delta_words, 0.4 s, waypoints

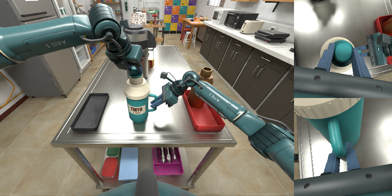R 32 400 427, -71 70 5, 7 0 100, 14. L -46 216 432, 24 81 54, 92 -1 -40, 35. Base. Head 0 40. Camera 1383, 0 65 76, 100 0 0

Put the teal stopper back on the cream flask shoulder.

R right 0 tipaway 0 close 7 L left 1 down 15 tipaway 0 close 10 B500500500 E500499
